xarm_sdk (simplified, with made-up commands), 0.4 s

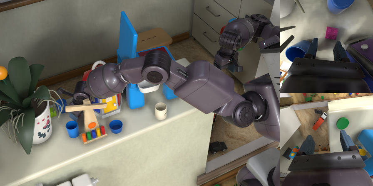R 463 116 1006, 0 0 -100, -9 100 0, 75. L 613 776 925, 29 19 -94, 50 -86 -2, 48. Camera -467 952 2064, 65 -29 -70, -44 -90 -4
right.set_servo_cartesian([462.5, 116.1, 1006.1, 179.9, 0.2, -175.1])
right.set_gripper_position(676)
left.set_servo_cartesian([612.6, 776.2, 925.1, -178.9, -20.1, 29.9])
left.set_gripper_position(432)

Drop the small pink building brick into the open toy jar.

right.set_servo_cartesian([462.8, 116.1, 1005.6, 180.0, 0.1, -175.1])
left.set_servo_cartesian([627.2, 776.2, 908.1, -178.9, -20.2, 29.9])
left.set_gripper_position(495)
